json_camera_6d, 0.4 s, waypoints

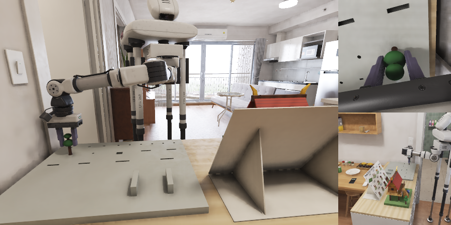R -409 125 684, 1 97 23, -100 3 -9, 39. Base. Camera 344, -1 -97 -23
{"arm": {"position": [-0.409, 0.125, 0.684], "rotation": [0.094, 0.233, -0.968, -0.996, 0.028, -0.090], "gripper": 0.039}, "base": [0.000, 0.000, 0.000]}

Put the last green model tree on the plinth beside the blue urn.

{"arm": {"position": [-0.404, 0.105, 0.679], "rotation": [0.094, 0.232, -0.968, -0.996, 0.027, -0.090], "gripper": 0.034}, "base": [0.000, 0.000, 0.000]}
